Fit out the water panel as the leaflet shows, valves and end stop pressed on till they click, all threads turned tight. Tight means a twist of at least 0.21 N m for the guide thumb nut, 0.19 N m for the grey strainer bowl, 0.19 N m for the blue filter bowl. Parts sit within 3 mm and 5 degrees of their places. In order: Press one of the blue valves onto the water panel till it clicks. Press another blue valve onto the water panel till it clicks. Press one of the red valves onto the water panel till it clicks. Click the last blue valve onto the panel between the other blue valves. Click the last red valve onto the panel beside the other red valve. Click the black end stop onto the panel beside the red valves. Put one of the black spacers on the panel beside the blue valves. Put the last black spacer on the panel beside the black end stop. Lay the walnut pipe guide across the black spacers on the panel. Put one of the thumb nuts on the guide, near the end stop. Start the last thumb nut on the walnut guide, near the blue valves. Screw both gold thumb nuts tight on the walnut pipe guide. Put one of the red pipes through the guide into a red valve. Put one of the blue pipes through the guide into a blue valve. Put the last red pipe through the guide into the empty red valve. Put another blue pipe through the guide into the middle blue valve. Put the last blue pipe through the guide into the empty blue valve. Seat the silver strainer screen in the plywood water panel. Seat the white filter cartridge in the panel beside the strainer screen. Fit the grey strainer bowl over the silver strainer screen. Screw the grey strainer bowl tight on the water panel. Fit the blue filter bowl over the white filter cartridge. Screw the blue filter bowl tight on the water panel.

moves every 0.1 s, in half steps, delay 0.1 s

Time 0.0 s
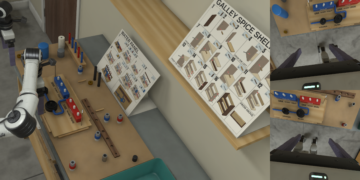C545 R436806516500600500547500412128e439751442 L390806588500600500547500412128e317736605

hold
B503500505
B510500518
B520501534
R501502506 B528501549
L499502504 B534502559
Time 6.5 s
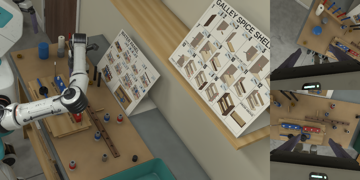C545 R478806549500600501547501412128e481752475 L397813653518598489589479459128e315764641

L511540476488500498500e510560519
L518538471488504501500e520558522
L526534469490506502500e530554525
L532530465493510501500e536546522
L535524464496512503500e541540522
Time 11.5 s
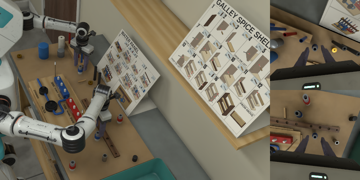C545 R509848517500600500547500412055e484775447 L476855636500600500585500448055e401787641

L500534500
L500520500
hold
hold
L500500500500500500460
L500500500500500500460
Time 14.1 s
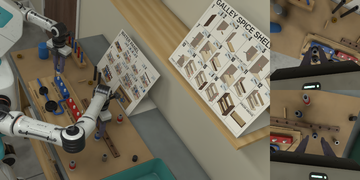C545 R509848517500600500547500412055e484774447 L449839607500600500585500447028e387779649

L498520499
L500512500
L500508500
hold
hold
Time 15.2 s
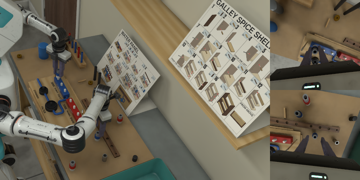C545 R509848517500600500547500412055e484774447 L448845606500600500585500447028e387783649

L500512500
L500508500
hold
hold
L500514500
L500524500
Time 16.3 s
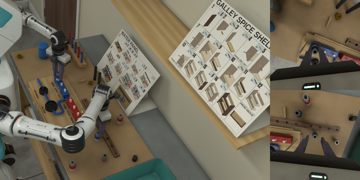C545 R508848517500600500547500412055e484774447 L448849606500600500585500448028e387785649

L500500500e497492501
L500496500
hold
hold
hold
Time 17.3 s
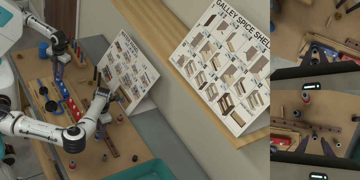C545 R509855518500600500548500412055e485777448 L448849606500600500585500447028e386784649

R500534500
R500522500
hold
R498500499
R498500499500500500460 L500496500500500500512
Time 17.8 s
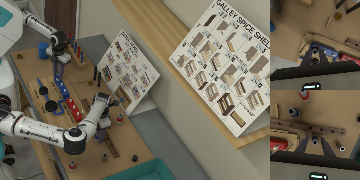C545 R509861518500600500548500412055e485779448 L448849606500600500585500447028e386784649

R500500500500500500460
R500500500500500500460
hold
R498500499500500500460 L500498500
R500500500
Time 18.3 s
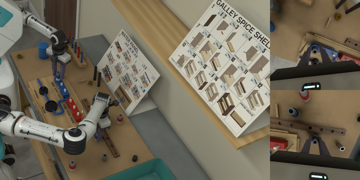C545 R509861518500600500548500412028e485779448 L448849606500600500585500447040e386784649

R500496500 L500498500
R500478500 L500480500
R499454502 L500456500
R495432509 L498434499
R490420515 L498418504
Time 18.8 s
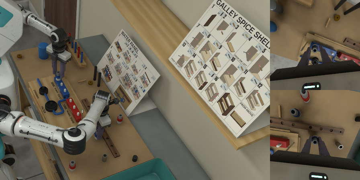C545 R509856518500600500548500412028e485778447 L448844606500600500585500447040e387782649

R481414526 L495410513
R471416537 L490408522500502500500
R463422548e502458539 L482414538500504500500e471450503
R458430557 L476424553500506500500e459448505
R453440566 L469440567502508501500e448460508
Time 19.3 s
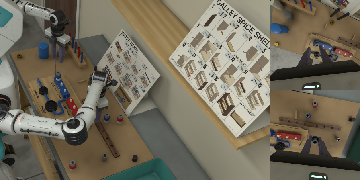C545 R503833526500600500548500412028e485768453 L446820611500600500584500446040e383771649

R449450570 L465456579502510501500e444474511
R447460574 L463474587499510502500e442494514
R445468577 L461488590500510500500e439498513
R443478581 L461500590502510501500e441498509
R441486580 L459508589502508501500
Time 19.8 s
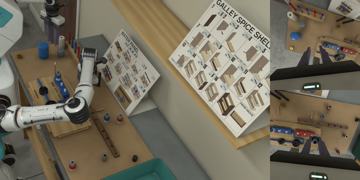C545 R487819548500600499548499412028e484758476 L435809636501600500578499438040e364765653

R441496580 L460516587502508501500
R441506580 L462526584502510501500
R441516580 L469530574500508500500
R443526576e476502574 L474532561500506500500
R449542570 L481532544502506501500
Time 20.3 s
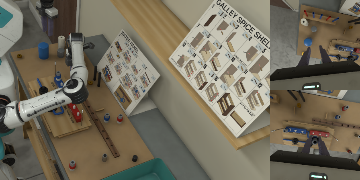C545 R472820568500600499548499412028e480757495 L426814657500600499573499432040e354771654

R455552562 L488532527
R468560547 L495520513
R479562530
R487554516
R494544506
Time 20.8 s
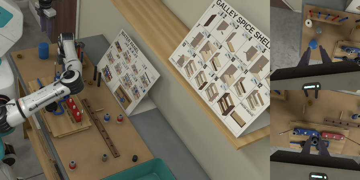C545 R460836584500600499548500412028e475765511 L423821664500600500572500430040e351774655

R499532502
R501522503
R500514500
R500508500
hold
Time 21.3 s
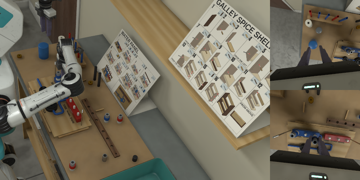C545 R460843584500600500548500412028e476768512 L423820664500600500572500430040e351774655

hold
hold
R502504501
R502510501
R502512501
R500512500
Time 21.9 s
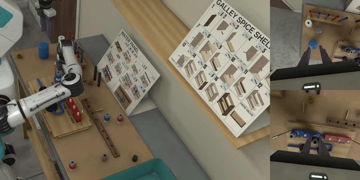C545 R460844585500600500548500412028e476769512 L423820664500600500572500430040e351774655

R500512500
R500512500
hold
hold
R500512500
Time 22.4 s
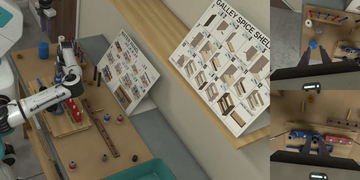C545 R460847585500600500548500412028e476770512 L423820663500600500572500430040e351774655

R500522500
R500530500
R500532500
R501530498500500500500 L501502503
R501520498
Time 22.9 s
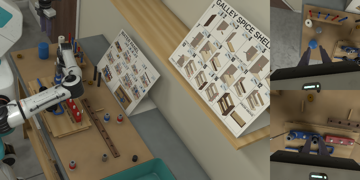C545 R460850585500600500548500412028e477771512 L422820663500600500572500430040e351774655

R501508498
R500498500
R500496500
hold
hold
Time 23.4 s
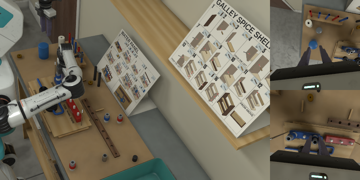C545 R460849585500600500548500412028e477771512 L423821664500600500572500430040e351774655

hold
R500496500500500500512
hold
hold
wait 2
R501500498
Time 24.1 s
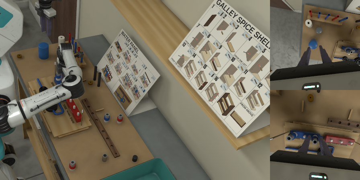C545 R460849585500600500548500412040e476771512 L423820664500600500572500430040e351774655

R501496498
R498476499
R501454498500500500516
R515440492500502500500e499464486
R534436484500504500500
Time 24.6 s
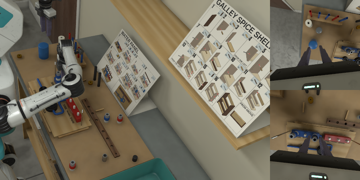C545 R461842584500600500548500412040e476768511 L423820664500600500572500430040e351774655

R561452471500506500500
R582474462500508500500
R592488456499510502500
R594492455500510500500
R594498455498508499500
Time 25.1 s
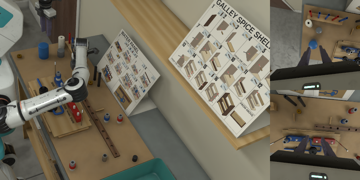C545 R481832575500600501541501409056e480764501 L423820664500600500572500430040e351774655

R595502458498508499500
R595506458500510500500
R594508455500510500500
R594510455500510500500
R593512457499510497500
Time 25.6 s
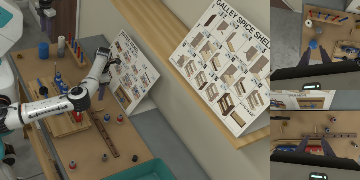C545 R508833562499600500533501406056e484767491 L423820664500600500572500430040e351774655

R591518458499510497500 L500500500
R587522460501508498500
R578528465501506498500
R563532471499506497500
R544536481498504499500
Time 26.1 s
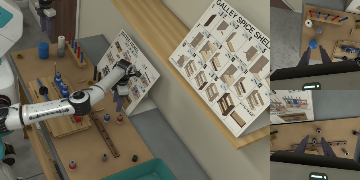C545 R531839551499600501525501403056e486773491 L423820664500600500572500430040e351774655

R528534490
R514528496501502498500
R503520499
R500512500
R499508502
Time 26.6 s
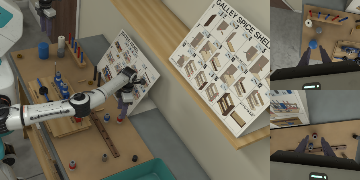C545 R536847549500600501523501403056e486778493 L423820664500600500572500430040e351774655

R500504500
hold
hold
hold
R500518500
R500534500
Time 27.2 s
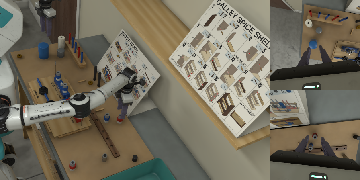C545 R536848549500600501523501403056e486779493 L423820664500600500572500430040e351774655

R500540500
R502538501
R499538502
R499534502
R500520500
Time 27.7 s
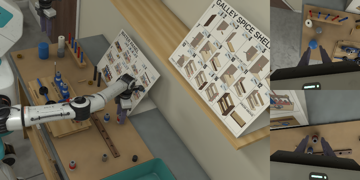C545 R536859549500600500523500403056e486784493 L423820664500600500572500430040e351774655

R500508500
R500500500
R500500500500500500460
R500500500500500500460
R500500500500500500460
R500500500500500500460
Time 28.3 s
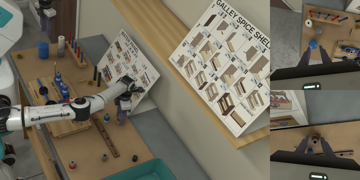C545 R536861549500600500523500403032e486785493 L423820664500600500572500430040e351774655

R500498500500500500490
R500498500500500500490
R500496500500500500490
R500480500
R495458502
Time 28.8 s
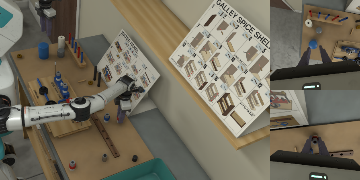C545 R536860549500600500523500403028e486785493 L423820664500600500572500430040e351774655

R479440505e501456485
R463432510e501452480
R443438513
R426448519
R416460521
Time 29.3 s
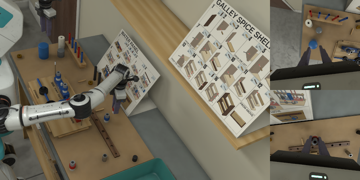C545 R524843552501600501523500403028e487773487 L423820664500600500572500430040e351774655

R410470524499500502500
R407478525
R405486524
R405492524
R404496526
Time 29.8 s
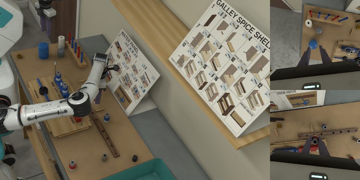C545 R501837558501600500523500403028e486768485 L423820664500600500572500430040e351774655

R407500525e493486521
R413506523e492486523
R421508521
R431510518
R447512515
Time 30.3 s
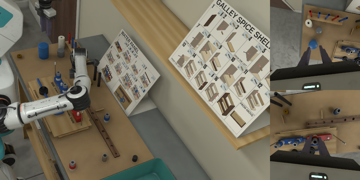C545 R477838565500600500523500403028e484764490 L423820664500600500572500430040e351774655

R463516510
R479518505
R495518502
R500512500
R500508500
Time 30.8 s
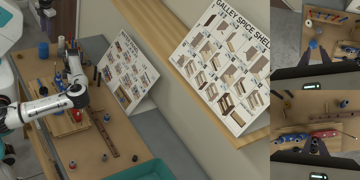C545 R470842567500600500523500403028e483766493 L423820664500600500572500430040e351774655

hold
hold
hold
R502504501
R502508501
R500512500
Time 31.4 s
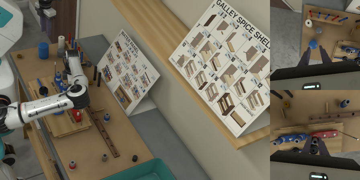C545 R470844567500600500523500403028e484766493 L423820664500600500572500430040e351774655

R500512500
R500512500
R500512500
hold
hold
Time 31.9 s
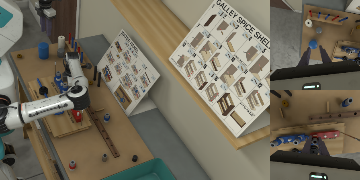C545 R470847567499600500523501403028e484768494 L423820664500600500572500430040e351774655

R500502500
R500502500498500499500
hold
hold
R500512500
R500522500
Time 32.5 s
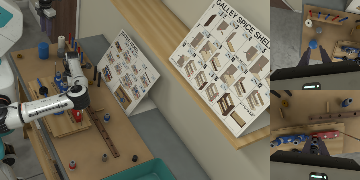C545 R470847567500600500523500403028e484768494 L423820664500600500572500430040e351774655

R501528498
R501530498
R501530498
R500520500
R500508500
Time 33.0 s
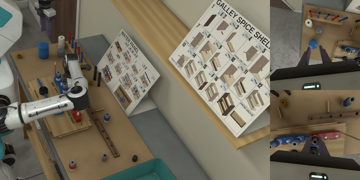C545 R470850567500600500523500403028e484769494 L422820663500600500572500430040e351774655

R500498500
R500494500500500500500
hold
hold
hold
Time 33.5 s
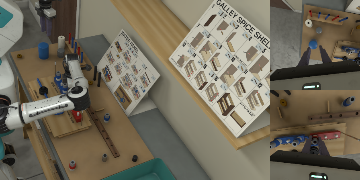C545 R470850567500600500523500403028e484769494 L423820664500600500572500430040e351774655

R500494500500500500512
hold
hold
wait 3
R498498499
R498480499
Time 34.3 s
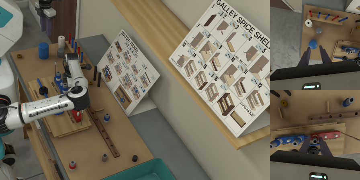C545 R470849567500600500523500403040e484769494 L423820664500600500572500430040e351774655

R501458498500500500516
R509440496501498498500e494466490
R523434492499494497500e492462485
R551448482501484494500
R579470472503476490500
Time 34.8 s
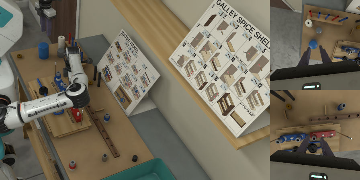C545 R473835566502600501527500404056e483762490 L422821664500600500572500430040e351774655

R593486466505474487500
R593496466505472487500
R590504467507472488500
R592510468507472488500
R589518469507474488500
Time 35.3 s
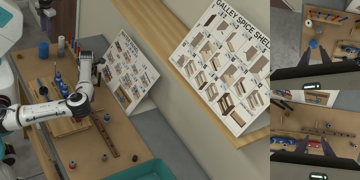C545 R496832557511599507549501413056e486764477 L423820664500600500572500430040e351774655

R581526471507476488500
R570532476507478490500
R555536482506482494500
R535538489503490495500
R519536494502496496500e502514492
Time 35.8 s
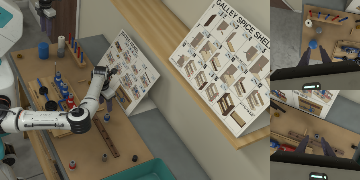C545 R517840550517597516567500426056e488771466 L423820664500600500572500430040e351774655

R506528497501498498500e500504496
R501520498
R500512500
R500508500
R500504500
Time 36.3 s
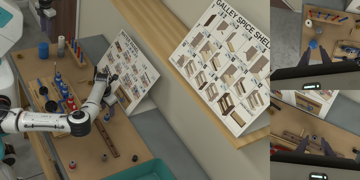C545 R519847549519597518569500427056e488773465 L423820664500600500572500430040e351774655

hold
hold
R499518502
R499536502
R500540500
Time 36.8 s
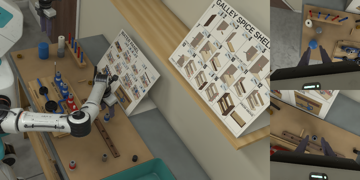C545 R519850549519597517569500427056e488775465 L423820664500600500572500430040e351774655

R502538501
R502536501
R500534500
R500522500
R498508499
